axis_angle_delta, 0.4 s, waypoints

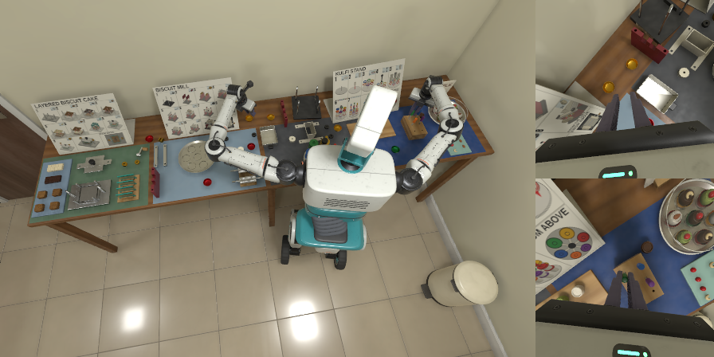R 628 -449 907, 14 -7 -99, -42 -91 0, 12. L 505 456 964, 33 -18 -93, -47 -88 0, 26. Base. Camera -494 247 2175, 45 6 -89, 10 -100 -2

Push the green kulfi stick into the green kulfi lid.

right position: -1.2 1.9 8.0; gripper: 0.0
left position: -0.1 0.1 0.1
base: 0.0 0.0 0.0
